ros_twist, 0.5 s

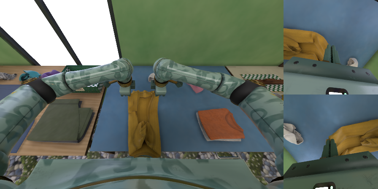R 467 -90 918, 15 0 -99, -99 0 -15, 2. L 468 79 920, 17 1 -99, 99 0 17, 3. Base. Head 0 54. Camera 137 0 1369, 58 0 -81, 0 -100 0

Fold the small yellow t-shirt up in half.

right_twist: {linear: {x: 0.000, y: 0.001, z: 0.001}, angular: {x: 0.00, y: -0.01, z: 0.00}}
right_gripper: {position: 0.004}
left_twist: {linear: {x: 0.001, y: 0.000, z: 0.000}, angular: {x: 0.00, y: 0.00, z: 0.00}}
left_gripper: {position: 0.004}
cmd_vel: {linear: {x: -0.110, y: -0.006}, angular: {z: -0.004}}
head: {pan: 0.00, tilt: 0.00}
